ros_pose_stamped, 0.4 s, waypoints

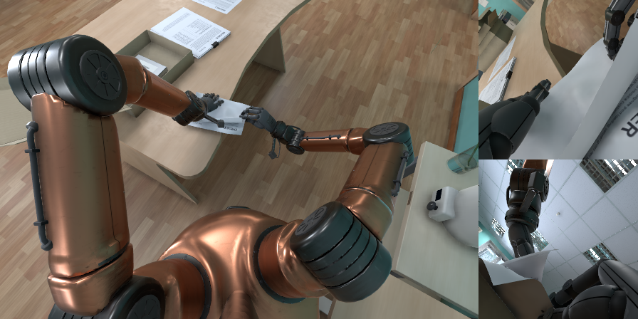R 503 -156 763, 61 74 -28, 18 21 96, 0, tips 12 31 106, 17 43 106, 3 41 106, -10 39 102. L 531 -44 761, 4 -2 -100, -90 44 -4, 25, tips 47 -87 62, 22 -121 81, 4 -129 86, -15 -122 82. Camera 41 -17 1402, 43 -12 -90, -26 -97 0
right_pose: {position: {x: 0.5034, y: -0.1565, z: 0.7632}, orientation: {x: 0.269, y: 0.753, z: 0.566, w: 0.201}}
right_gripper: {position: 0.0000}
right_thumb: {thumb_x: 0.0116, thumb_y: 0.0312, thumb_z: 0.1064}
right_index: {index_x: 0.0172, index_y: 0.0428, index_z: 0.1057}
right_middle: {middle_x: 0.0033, middle_y: 0.0412, middle_z: 0.1060}
right_ring: {ring_x: -0.0103, ring_y: 0.0387, ring_z: 0.1024}
left_pose: {position: {x: 0.5315, y: -0.0437, z: 0.7609}, orientation: {x: -0.530, y: 0.848, z: -0.016, w: 0.011}}
left_gripper: {position: 0.0253}
left_thumb: {thumb_x: 0.0469, thumb_y: -0.0871, thumb_z: 0.0623}
left_index: {index_x: 0.0224, index_y: -0.1213, index_z: 0.0808}
left_middle: {middle_x: 0.0039, middle_y: -0.1287, middle_z: 0.0858}
left_ring: {ring_x: -0.0152, ring_y: -0.1218, ring_z: 0.0818}

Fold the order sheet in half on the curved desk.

right_pose: {position: {x: 0.5034, y: -0.1563, z: 0.7629}, orientation: {x: 0.269, y: 0.753, z: 0.566, w: 0.201}}
right_gripper: {position: 0.0001}
right_thumb: {thumb_x: 0.0143, thumb_y: 0.0525, thumb_z: 0.0995}
right_index: {index_x: 0.0167, index_y: 0.0322, index_z: 0.1012}
right_middle: {middle_x: 0.0038, middle_y: 0.0362, middle_z: 0.1034}
right_ring: {ring_x: -0.0099, ring_y: 0.0371, ring_z: 0.1017}
left_pose: {position: {x: 0.5325, y: -0.0383, z: 0.7419}, orientation: {x: -0.530, y: 0.848, z: -0.016, w: 0.011}}
left_gripper: {position: 0.0250}
left_thumb: {thumb_x: 0.0467, thumb_y: -0.0872, thumb_z: 0.0624}
left_index: {index_x: 0.0228, index_y: -0.1217, index_z: 0.0807}
left_middle: {middle_x: 0.0040, middle_y: -0.1278, middle_z: 0.0867}
left_ring: {ring_x: -0.0144, ring_y: -0.1209, ring_z: 0.0823}
